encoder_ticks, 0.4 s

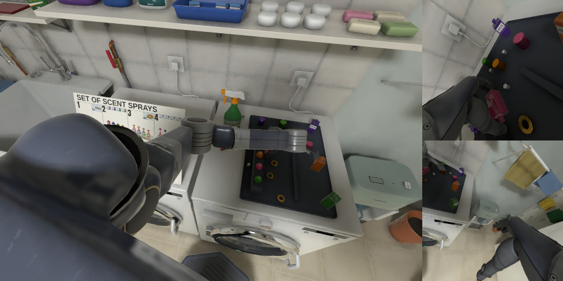R joints 96 49 -58 132 62 -101 11, 344 -342 255, 0 0 -100, 100 0 0, 96, tips 15 -12 123, 21 106 124, 4 106 125, -13 107 122, -28 104 102. L joints 14 58 -82 58 17 -77 63, 617 145 32, -8 30 -95, -96 -27 0, 85, tips 15 3 124, 24 -97 126, 6 -96 125, -10 -40 66, -21 -39 60. Torso joints 672. Base. Head 39 52. Camera 92 46 677, 48 39 -79, 63 -78 0
3139,2610,1385,3545,2749,901,2169,96,15,-12,123,21,106,124,4,106,125,-13,107,122,-28,104,102,2204,2703,1116,2708,2238,1169,2769,85,15,3,124,24,-97,126,6,-96,125,-10,-40,66,-21,-39,60,672,0,0,2048,2492,2639

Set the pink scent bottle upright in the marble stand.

3139,2610,1385,3545,2749,901,2169,96,15,-12,123,21,106,124,4,106,125,-13,107,122,-28,104,102,2208,2695,1113,2704,2231,1179,2771,85,15,3,124,24,-97,126,6,-97,125,-10,-40,66,-21,-39,60,672,0,0,2048,2492,2639
